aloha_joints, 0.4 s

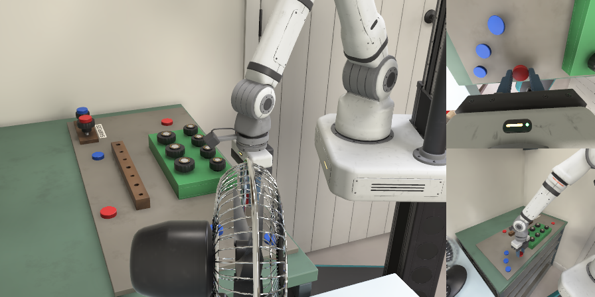R joints -45 27 121 0 32 23, 373 314 59, 0 1 -100, 37 -93 0, 34. Torso joints 463. Camera 423 1285 658, 1 -89 -45, -100 -1 1
[-0.787, 0.463, 2.114, 0.003, 0.559, 0.406, 0.31, 0.463]

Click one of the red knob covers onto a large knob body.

[-0.597, 0.427, 2.044, 0.001, 0.666, 0.218, 0.21, 0.463]
